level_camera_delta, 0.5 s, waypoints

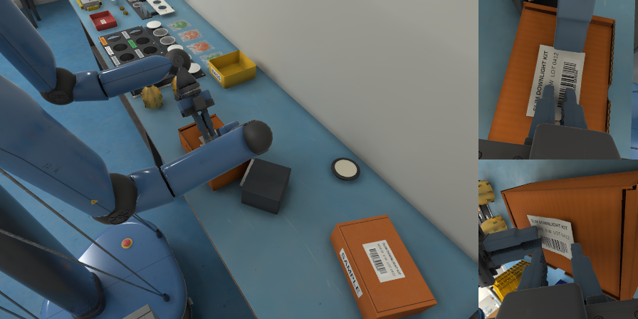R -52 664 602, -40 72 56, 39 69 -61, 30. L -92 683 665, 37 76 -53, -84 3 -54, 12. Base. Camera 1578, 0 77 64, 100 0 0

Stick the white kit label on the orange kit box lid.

R526483446461548487500 L499507500501500501501 B500500500
